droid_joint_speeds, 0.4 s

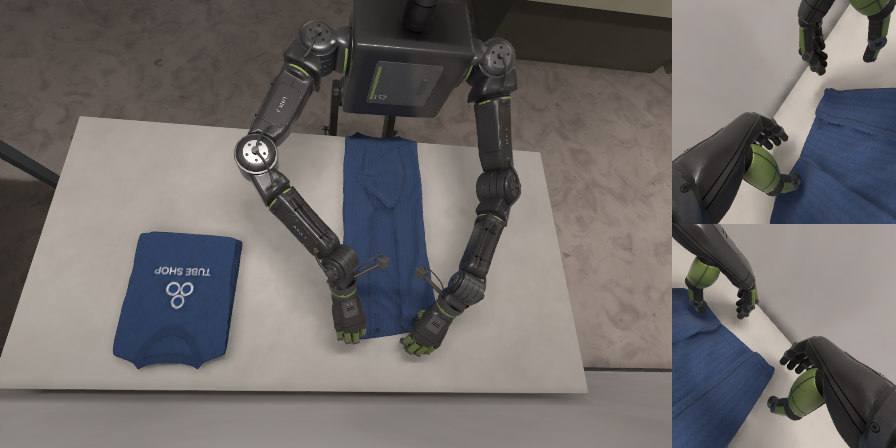R joints 84 27 -94 71 61 -46 39, 668 -104 882, 10 3 -99, 95 30 10, 52, tips 15 14 124, 21 80 125, 4 80 125, -13 81 121, -28 83 109. L joints 66 12 -56 50 57 -51 -5, 697 65 851, 10 -6 -99, -84 53 -11, 53, tips 15 -13 124, 21 -80 125, 4 -81 125, -13 -81 122, -27 -82 109. Torso joints 384. Base. Camera 684 -230 1740, -31 9 -95, -1 100 10

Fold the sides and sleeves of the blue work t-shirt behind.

[-0.01, -0.14, 0.00, -0.14, -0.01, -0.10, 0.11, 0.46, 0.000, 0.000, 0.000, 0.000, 0.000, 0.000, 0.000, 0.000, 0.000, 0.000, 0.000, 0.000, 0.000, 0.000, 0.000, 0.01, 0.18, -0.10, 0.37, -0.33, -0.25, 0.75, 0.45, 0.000, 0.000, 0.000, 0.000, 0.000, 0.000, 0.000, 0.000, 0.000, 0.000, 0.000, 0.000, 0.000, 0.000, 0.000, 0.000, 0.000, 0.000, 0.000]
